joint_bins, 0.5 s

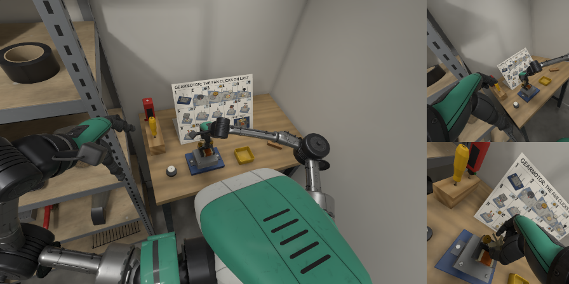R joints 109 29 -88 103 65 -79 69, 541 -3 126, 1 0 -100, 99 14 1, 19, tips 15 23 124, 15 71 125, 6 43 74, -10 41 66, -22 39 59. L joints 120 71 -28 112 114 -110 52, 278 254 458, 14 -37 -92, -96 17 -22, 96, tips 15 12 123, 21 -106 124, 4 -106 125, -13 -107 122, -28 -104 102. Torso joints 213. Base. Camera -25 159 850, 59 -21 -77, -21 -97 11

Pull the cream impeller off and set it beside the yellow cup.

128 128 128 128 128 128 128 28 128 132 128 128 120 128 128 128 128 128 128 128 128 128 128 128 128 128 128 128 128 128 255 128 128 128 128 128 128 128 128 128 128 128 128 128 128 128 128 128 128 128
